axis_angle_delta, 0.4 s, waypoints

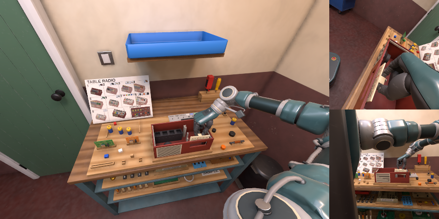R 364 -388 154, -11 13 -99, 37 93 9, 4, tips 16 34 124, 16 62 125, 7 45 63, -10 43 56, -22 42 51. Base. Head -31 40. Camera 125 -49 630, 66 -39 -64, -51 -86 0

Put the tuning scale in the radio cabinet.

position: -0.1 0.3 -0.7; rotation: -1.00 -0.08 0.00 4.0; gripper: 0.0; thumb: 0.1 1.1 -0.3; index: 0.1 -1.0 -0.3; middle: 0.0 0.0 0.0; ring: 0.0 0.0 0.0; little: 0.1 -0.1 0.1
base: 0.0 0.0 0.0
